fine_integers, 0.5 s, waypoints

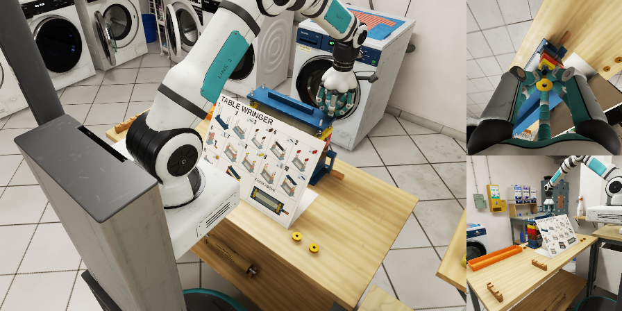R 674 -70 266, 0 0 -100, -95 31 0, 22, tips 0 -18 146, 18 -5 146, 12 16 146, -11 16 147, -18 -6 146. Base. Camera -221 -429 879, 56 50 -67, 66 -75 -1
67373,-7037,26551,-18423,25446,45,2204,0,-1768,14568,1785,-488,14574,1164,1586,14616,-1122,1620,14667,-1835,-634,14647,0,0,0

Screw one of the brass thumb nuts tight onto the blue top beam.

67334,-7015,25934,-17627,25994,35,747,0,161,13379,-916,12,12674,-979,-563,12705,631,-880,12649,865,766,12646,-3,25,0
